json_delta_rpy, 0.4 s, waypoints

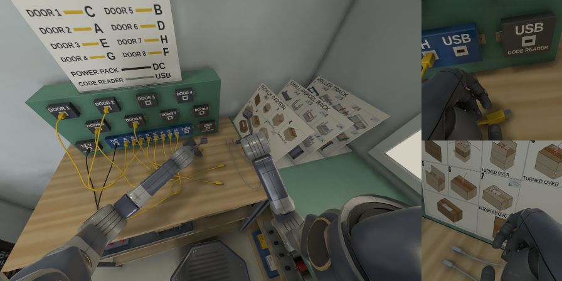R 509 -232 175, 60 28 -75, 24 -96 -16, 14, tips 17 27 106, 17 67 108, 6 43 74, -10 41 66, -22 39 60. L 590 -28 43, 21 -45 -87, -95 -29 -8, 11, tips 17 -28 106, 18 -65 107, 6 -44 74, -10 -40 66, -21 -39 60. Base. Head -9 48. Camera 112 -13 648, 66 -11 -74, -16 -99 0

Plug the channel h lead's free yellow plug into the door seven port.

{"right": {"position": {"x": 0.0, "y": 0.1, "z": 0.0}, "rotation": {"roll": -0.1, "pitch": 0.0, "yaw": 0.0}, "grip": 0.15, "thumb": {"thumb_x": 0.0, "thumb_y": -0.2, "thumb_z": 0.0}, "middle": {"middle_x": 0.0, "middle_y": 0.0, "middle_z": 0.1}, "ring": {"ring_x": 0.0, "ring_y": 0.0, "ring_z": 0.1}, "little": {"little_x": 0.3, "little_y": 0.3, "little_z": -0.8}}, "left": {"position": {"x": 19.1, "y": 3.8, "z": -27.8}, "rotation": {"roll": 0.6, "pitch": 2.9, "yaw": 0.0}, "thumb": {"thumb_x": 0.0, "thumb_y": 0.2, "thumb_z": 0.1}, "index": {"index_x": 0.0, "index_y": -0.1, "index_z": 0.1}, "middle": {"middle_x": 0.0, "middle_y": 0.0, "middle_z": 0.1}, "ring": {"ring_x": 0.0, "ring_y": 0.0, "ring_z": 0.1}, "little": {"little_x": 0.2, "little_y": 0.0, "little_z": 0.1}}, "head": {"pan": -0.1, "tilt": 0.0}}
